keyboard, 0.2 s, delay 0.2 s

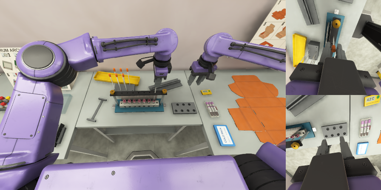R 276 427 370, 0 100 0, 100 0 5, 37. L 72 403 346, -2 100 0, 2 0 -100, 20. Base. Head -3 56. Camera 649, 0 83 56, 100 0 0

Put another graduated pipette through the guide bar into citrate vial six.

L> a32 r10 w16
